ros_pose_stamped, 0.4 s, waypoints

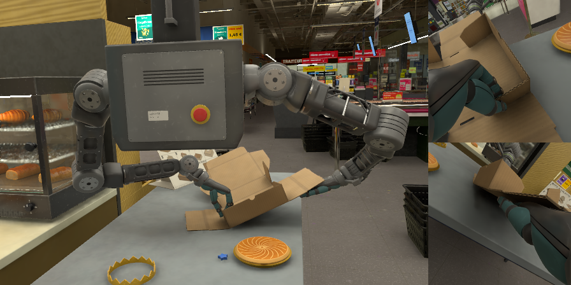R 355 -418 859, 5 27 -96, 18 94 28, 29, tips 55 104 74, 26 141 100, 6 154 101, -17 145 97. L 310 -80 857, -15 -12 -98, -18 98 -10, 0, tips 14 -40 125, 21 -54 125, 4 -54 126, -13 -52 121. Base. Camera -947 -169 1344, 98 9 -17, 8 -100 -4
right_pose: {position: {x: 0.3546, y: -0.4178, z: 0.8593}, orientation: {x: 0.093, y: 0.986, z: 0.139, w: 0.012}}
right_gripper: {position: 0.0287}
right_thumb: {thumb_x: 0.0555, thumb_y: 0.1040, thumb_z: 0.0745}
right_index: {index_x: 0.0263, index_y: 0.1410, index_z: 0.1002}
right_middle: {middle_x: 0.0057, middle_y: 0.1544, middle_z: 0.1011}
right_ring: {ring_x: -0.0175, ring_y: 0.1450, ring_z: 0.0973}
left_pose: {position: {x: 0.3095, y: -0.0804, z: 0.8572}, orientation: {x: 0.088, y: -0.991, z: 0.055, w: 0.079}}
left_gripper: {position: 0.0000}
left_thumb: {thumb_x: 0.0143, thumb_y: -0.0402, thumb_z: 0.1247}
left_index: {index_x: 0.0208, index_y: -0.0538, index_z: 0.1248}
left_middle: {middle_x: 0.0038, middle_y: -0.0540, middle_z: 0.1258}
left_ring: {ring_x: -0.0127, ring_y: -0.0525, ring_z: 0.1208}
base: {forward: 0.0000, left: 0.0000, turn_left: 0.000}

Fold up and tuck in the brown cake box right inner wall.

right_pose: {position: {x: 0.3656, y: -0.4697, z: 0.8497}, orientation: {x: 0.109, y: 0.984, z: 0.141, w: 0.014}}
right_thumb: {thumb_x: 0.0556, thumb_y: 0.1037, thumb_z: 0.0738}
right_index: {index_x: 0.0266, index_y: 0.1438, index_z: 0.0965}
right_middle: {middle_x: 0.0041, middle_y: 0.1561, middle_z: 0.0985}
right_ring: {ring_x: -0.0175, ring_y: 0.1448, ring_z: 0.0969}
left_pose: {position: {x: 0.3092, y: -0.0799, z: 0.8551}, orientation: {x: 0.087, y: -0.992, z: 0.051, w: 0.075}}
left_thumb: {thumb_x: 0.0156, thumb_y: -0.0589, thumb_z: 0.1178}
left_index: {index_x: 0.0204, index_y: -0.0477, index_z: 0.1226}
left_middle: {middle_x: 0.0046, middle_y: -0.0473, middle_z: 0.1230}
left_ring: {ring_x: -0.0123, ring_y: -0.0501, ring_z: 0.1198}
base: {forward: -0.0004, left: 0.0000, turn_left: 0.000}
